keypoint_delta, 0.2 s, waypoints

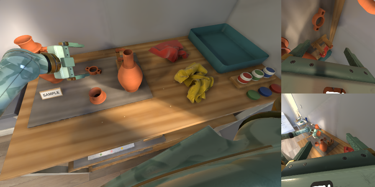R 284 -21 305, -87 26 41, 39 -13 91, 110. L -247 354 401, 41 56 72, -5 -77 63, 110. Base. Camera 489, 0 84 55, 100 0 0

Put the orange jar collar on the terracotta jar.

R500500500 L502509505527495489459507515 B500500500
